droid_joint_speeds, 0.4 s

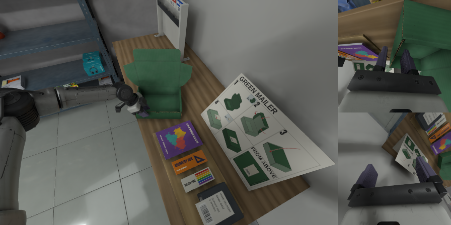R joints 18 122 11 119 -48 100 -150, 290 -409 497, 0 0 -100, 0 100 0, 94. L joints 87 46 -112 87 111 -46 -48, 577 232 77, 10 -44 -89, 98 21 0, 34. Torso joints 353. Base. Head 14 57. Camera 228 16 669, 53 13 -84, 24 -97 0

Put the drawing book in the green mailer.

[0.00, 0.01, 0.01, -0.02, 0.01, 0.02, -0.01, 0.00, 0.16, 0.07, -0.01, 0.21, 0.18, 0.05, 0.49, 0.68, -0.008, 0.000, 0.000, 0.000, 0.00, 0.00]
